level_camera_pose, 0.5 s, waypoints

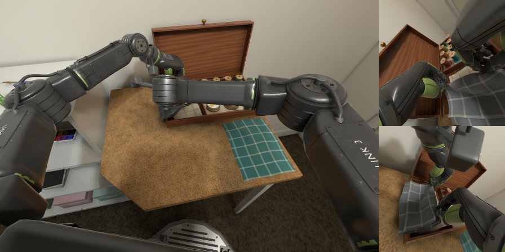R -28 420 454, 4 97 23, 31 -23 92, 0, tips 18 43 122, 23 54 125, 6 46 125, -13 47 122, -28 49 109. L -52 423 571, 7 98 18, -91 14 -40, 0, tips 17 -48 120, 24 -56 126, 5 -38 121, -13 -47 122, -27 -49 109. Base. Head 9 52. Camera 517, 0 79 62, 100 0 0
R493605364504597523531477592000t500500500i500500500m500500500r500500500l500500500 L487606393507598518409514460000t500500500i500500500m500500500r500500500l500500500 B500500500 E500500

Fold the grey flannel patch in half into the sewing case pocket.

R500613365506597523528476593000t501523488i497484493m498492495l501500500 L494614394507598519409514460000t501482490i496518492
